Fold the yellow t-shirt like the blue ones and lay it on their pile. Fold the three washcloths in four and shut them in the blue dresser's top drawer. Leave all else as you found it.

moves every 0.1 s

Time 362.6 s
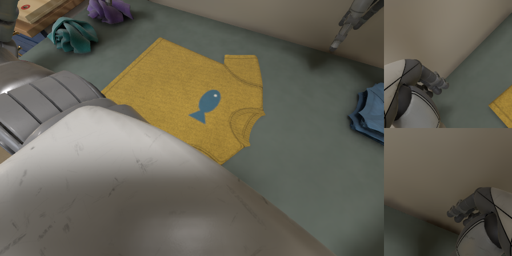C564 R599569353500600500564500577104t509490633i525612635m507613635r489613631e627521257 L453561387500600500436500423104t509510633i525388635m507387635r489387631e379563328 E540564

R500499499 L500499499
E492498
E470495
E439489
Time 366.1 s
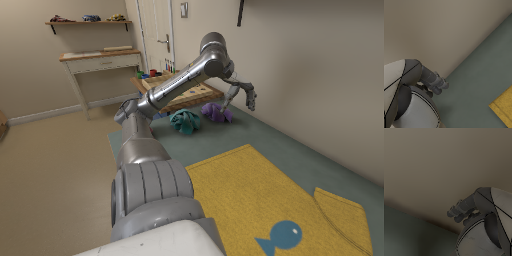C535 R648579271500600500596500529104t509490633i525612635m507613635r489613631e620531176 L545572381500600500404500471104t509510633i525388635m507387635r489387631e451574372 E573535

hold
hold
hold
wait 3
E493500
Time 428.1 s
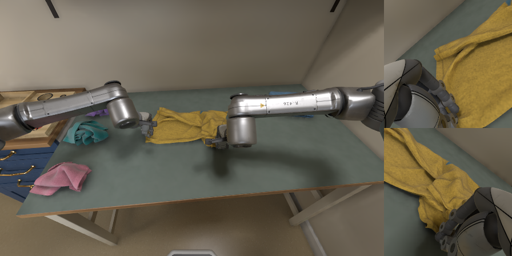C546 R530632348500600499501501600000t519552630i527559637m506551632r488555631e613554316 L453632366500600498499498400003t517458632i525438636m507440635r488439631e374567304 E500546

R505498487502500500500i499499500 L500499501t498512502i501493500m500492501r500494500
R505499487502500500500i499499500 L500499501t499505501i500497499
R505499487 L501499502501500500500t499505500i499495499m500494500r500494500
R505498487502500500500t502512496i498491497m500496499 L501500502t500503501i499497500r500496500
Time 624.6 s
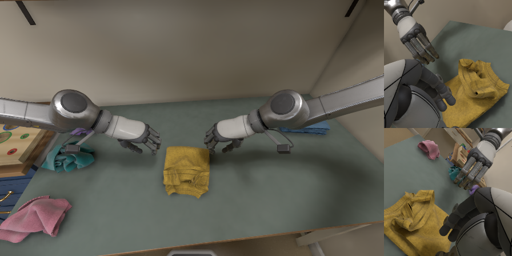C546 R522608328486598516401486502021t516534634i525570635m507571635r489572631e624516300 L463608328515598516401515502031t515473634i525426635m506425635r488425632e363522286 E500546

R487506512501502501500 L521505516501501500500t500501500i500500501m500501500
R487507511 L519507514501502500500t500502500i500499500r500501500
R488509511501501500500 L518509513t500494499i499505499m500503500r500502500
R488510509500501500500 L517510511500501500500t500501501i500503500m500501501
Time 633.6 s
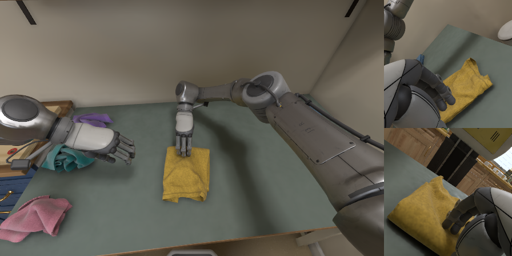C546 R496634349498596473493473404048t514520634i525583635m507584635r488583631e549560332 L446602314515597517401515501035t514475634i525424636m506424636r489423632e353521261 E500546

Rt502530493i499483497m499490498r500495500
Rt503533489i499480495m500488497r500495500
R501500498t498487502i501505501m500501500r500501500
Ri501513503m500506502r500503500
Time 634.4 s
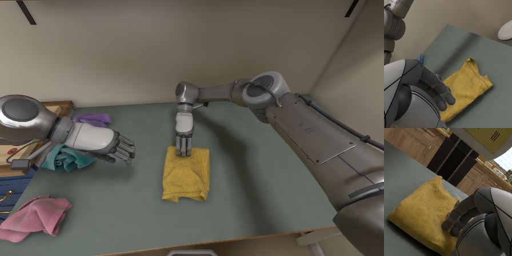C546 R496634349498596473493473404043t514522634i525581635m506581635r488582632e549560332 L446602314515597517401515501035t514475634i525424636m506424636r489423632e353521261 E500546

Rt500501500i500497500m500497500
Rt500502500i500497500m500496500r500497500
Rt500501500i500499500m500499500r500496500
Rt501510498i499495499m500498499r500495500
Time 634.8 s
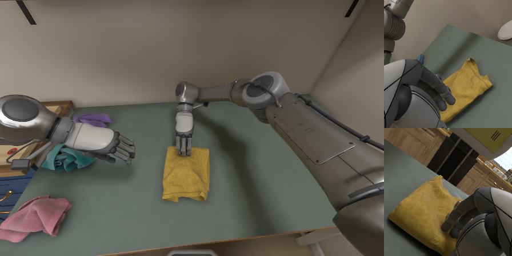C546 R496634349498596473493473404039t514524634i525579635m506579635r488577632e549560332 L446602314515597517401515501035t514475634i525424636m506424636r489423632e353521261 E500546

Rt502522495i499489498m500494498
Rt503530490i499484496m500491497
R501500498t501520494r500497500
Rt499503500i500497500m500496500r500495500
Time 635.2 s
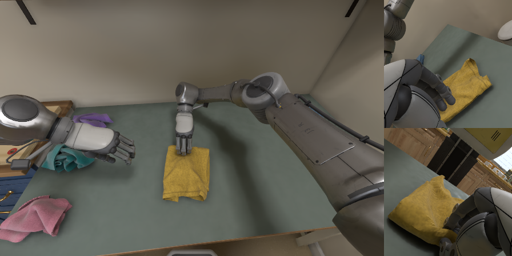C546 R496635348498596473493472404004t519549628i524566632m506571633r488573632e549561332 L446602314515597517401515501035t514475634i525424636m506424636r489423632e353521261 E500546

Rt497490505i500503502m500500502r500495500
R501500499t497488505i500504502r500496500
Rt498491503i500503501m500499501r500496500
R501501498t499495501r500496500
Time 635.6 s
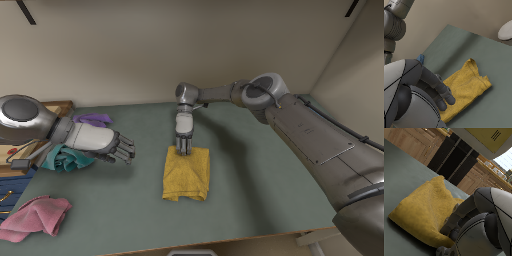C546 R496635348498596473493472404017t516537633i524569634m506571635r488569632e549561332 L446602314515597517401515501035t514475634i525424636m506424636r489423632e353521261 E500546

Rt499497501
Ri501501501
Rt499498501
Rr500498499
R501501499
Rt499497500r500499499
Rt499495501i500502500m500502501r500503500
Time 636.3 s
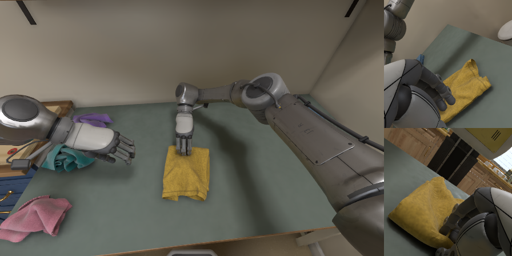C546 R496635348498596473493472404018t516536633i525570635m506570635r488567631e549561332 L446602315515597517401515501035t514475634i525424636m506424636r489423632e353521261 E500546

Rt499492501i500503500m500503501r500506500
Rt499492501i500503500m500504500r500506500
Rt498490501r500506500
Rt498489501m500502500r500503500
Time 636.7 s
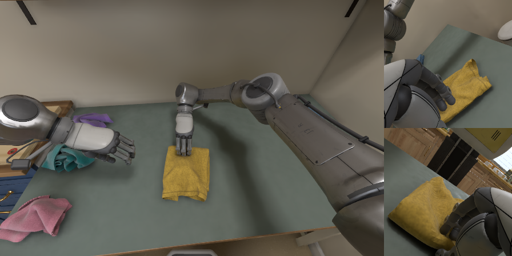C546 R496635348498596473493472404023t516534633i525573635m506574635r488574631e549561332 L446602315515597517401515501035t514475634i525424636m506424636r489423632e353521261 E500546

Rt498489501i500501500r500501500
Rt498488502
Rt499496502i500498500m500498500r500497500
Rt500507499i499494499m500497499r500494500
Rt502521493i499486496m500493497
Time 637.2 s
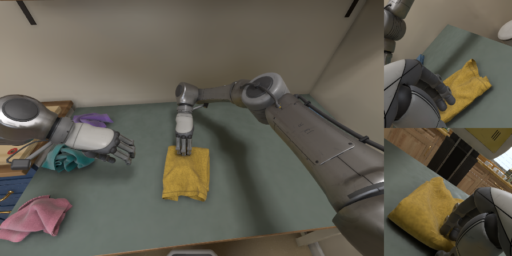C546 R496635349498596473493473404023t516533633i525571635m506572635r488572632e549561332 L446602315515597517401515501035t514475634i525424636m506424636r489423632e353521261 E500546

Rt503530488i498482494m500490497r500495500
Rt502527488i498484494m500490497r500496500
Rt501518492r500496500
Rt500515494i499489497r500496500
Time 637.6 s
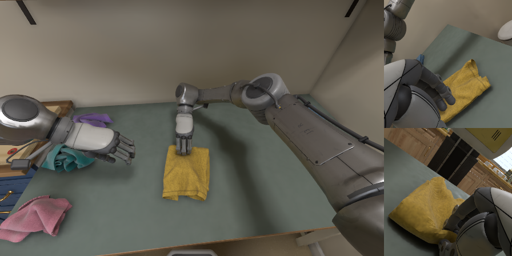C546 R496636348498596473493472404001t518548629i524563633m507566633r488567632e549561332 L446602314515597517401515501035t514475634i525424636m506424636r489423632e353521261 E500546

R502500499t500510496i499491497m500495499r500496499
R501501499t499504499i500493499m500496500r500496499
R501501499t499500500i500496499m500497500r500496499
Rt498498501i500497500m500498500r500496500
Rt499497501i500499500r500496500
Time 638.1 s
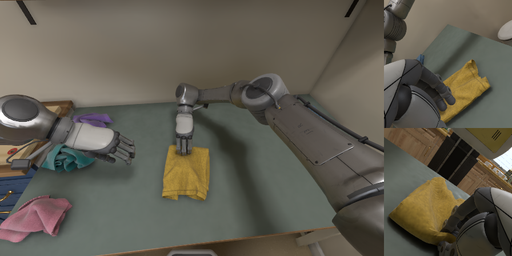C546 R496636348498596472493472404004t518544631i524562634m507565634r488564632e549562332 L446602315515597517401515501035t514475634i525424636m506424636r489423632e353521261 E500546

R501501499t499496502m500499501
Rt499496502i500501501m500500501
Rt499497501
Rt499496501i500502500r500500499
Ri500501500
Rt500504499i500497499m500499499r500496499
Rt501511497i499492498m500496499
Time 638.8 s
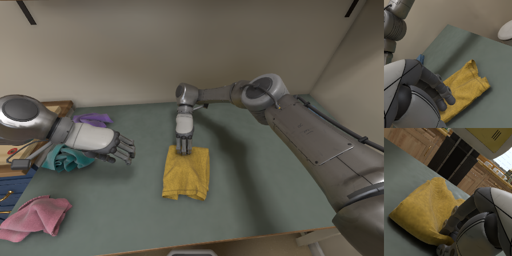C546 R496636348498596472493472404006t517542633i524562635m507565634r488564632e549562332 L446602315515597517401515501035t514475634i525424636m506424636r489423632e353521261 E500546

Rt502520493i499488496m499494498
Rt503527487i498484493m499491497r500493497
Rt503529485i497482492m499490496
R501502499t503529485i497481492m500489496
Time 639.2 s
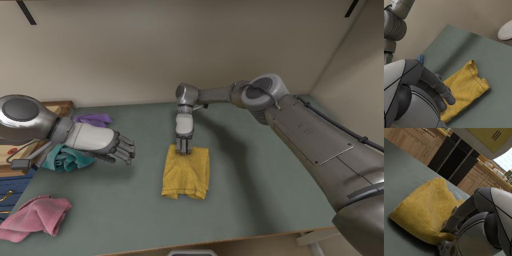C546 R496636348498596472493472404000t518547632i524562635m506563634r488560631e549562332 L446602315515597517401515501035t514475634i525424636m506424636r489423632e353521262 E500546

Rt503528485i497480491
R501501499t503528485
Rt503528484i494480491m499489495
Rt503528484
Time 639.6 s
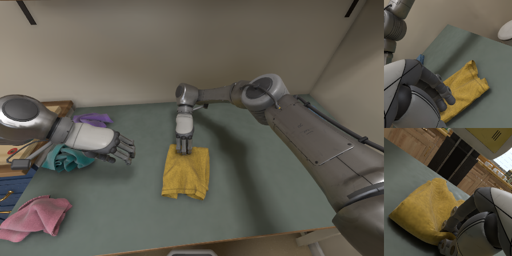C546 R496636348498596472493472404000t518548631i523562635m506562634r488560630e549562332 L446602315515597517401515501035t514475634i525424636m506424636r489423632e353521261 E500546

Rt503528485
Rt503528485i500477490
Rt503528485m500490496
Rt503528485
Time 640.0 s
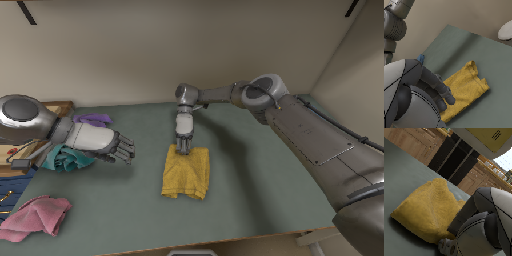C546 R496636348498596472493472404000t518549631i517563635m505562634r488559630e549562332 L446602315515597517401515501035t514475634i525424636m506424636r489423632e353521261 E500546

Rt503528484
Rt503528484
Rt503528485
Rt503528485
Rt503528485
Rt503528485
Rt503528485
Rt503528485
R501495496502500499500t503528484
R501483491505501499500t503528484
R502473487508501499500t503528484
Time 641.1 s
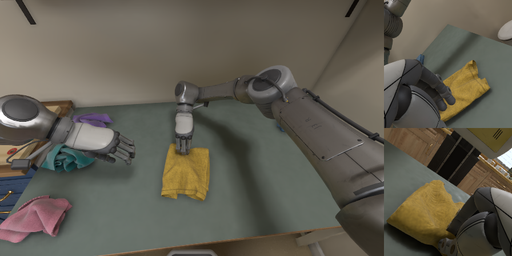C546 R496632346499597477492477403000t519549631i518563636m505561634r488557629e552557332 L446602314515597517401515501035t514475634i525424636m506424636r489423632e353521261 E500546

R502468484508500500500t503528485m500490496
R502468483507499500500t503528485
R501469483506498500500t503528485
R501471481505497500500t503528484i503475489
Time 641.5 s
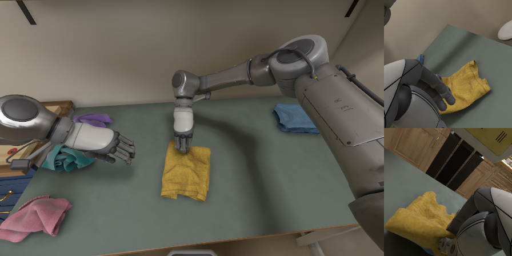C546 R496619340500599488495488401000t519549631i518564636m505561634r488557629e560541333 L446602314515597517401515501035t514475634i525424636m506424636r489423632e353521261 E500546

R501471479504496500500t503528484
R502472478504495500500t503528484m501490495
R502473478504495500500t503528484i494476489e505472495
R502473478504495500500t503528484i492478490m500489495
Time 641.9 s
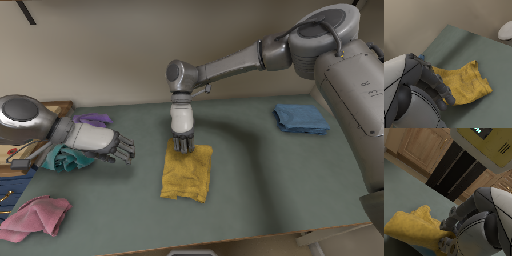C546 R496609332500600494501494400000t519550631i528561636m507561635r488557629e564528331 L446602314515597517401515501035t514475634i525424636m506424636r489423632e353521261 E500546

R503473479503495500500t503528484
R504474481503494500500t503528484i495476489
R506475484504492500500t503528485
R507474485504490500500t503528485
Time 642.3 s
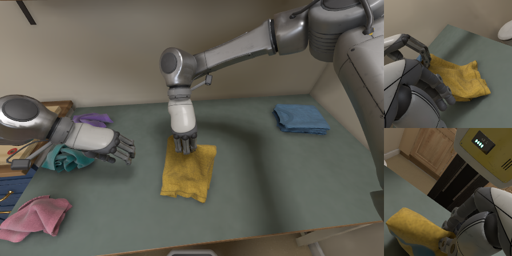C546 R498597324500600501512501401000t519550631i524563636m506560635r488557629e567517328 L446602315515597517401515501035t514475634i525424636m506424636r489423632e353521261 E500546

R509472486503487499500t503528484
R511472487503484499500t503528484i497474489
R514472487504483499500t503528484
R516475488504483499500t503528484m500489495
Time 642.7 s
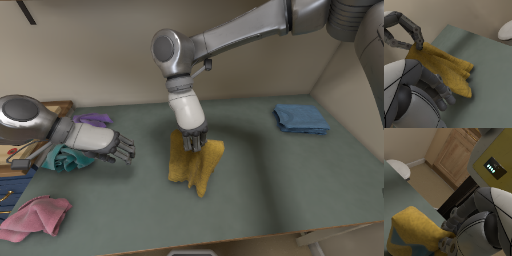C546 R503585319500600507535507406000t519550631i526562637m506561635r488557629e568507325 L446602315515597517401515501035t514475634i525424636m506424636r489423632e353521261 E500546

R517479489503484499500t503529484m500488495
R519485492503484499500t503529484e505484492
R520492495503484498500t503529483
R522496499502485498500t503529483m499488494
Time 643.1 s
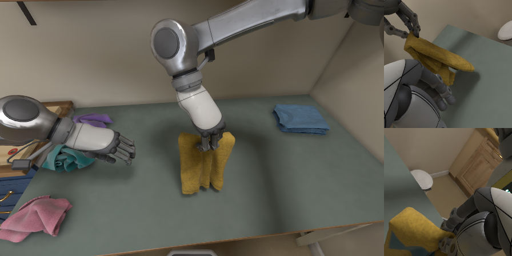C546 R511581317499599512556510418000t519550631i526562637m507560635r488557629e571501321 L446603315515597517401515501035t514475634i525424636m506424636r489423632e353521262 E500546

R524498503502485498500t503529483
R527499508502485498500t503529483
R530499511502485498500t503529483
R531499514502485498500t503529483
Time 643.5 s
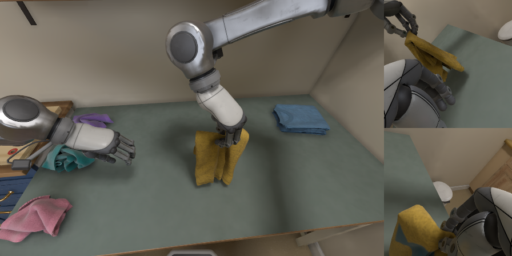C546 R522580321498599514573511433000t519550631i526562637m506560635r488557629e578499319 L446603315515597517401515501035t514475634i525424636m506424636r489423632e353521262 E500546

R532499517502485498500t503529483i494475488
R532500519502486498500t503529483e518498493
R532500519502486497500t503529483
R530499519503485497500t503529483
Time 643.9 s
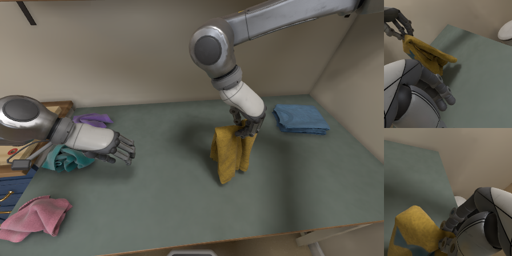C546 R535580329498599516586510450000t519550631i527561636m506560635r488557629e587498316 L446603315515597517401515501035t514475634i525424636m506424636r489423632e353521261 E500546

R529499519503485498500t503529483
R527499518503487498500t503529483
R526500518504488498500t503529483
R525500519505488498500t503529483
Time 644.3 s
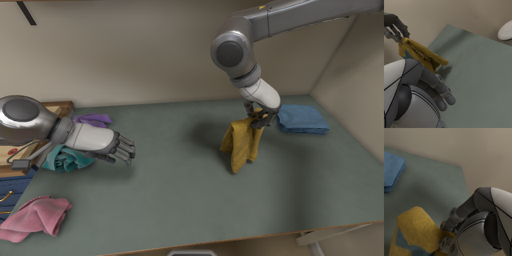C546 R546580338497598520594510469000t519550631i527561636m506560635r488557629e595498312 L446603315515597517401515501035t514475634i525424636m506424636r489423632e353521261 E500546

R525500520506489499500t503529483
R524501520506489499500t503529483
R524501521505489499500t503529483e516500490
R523501522505489498500t503529483
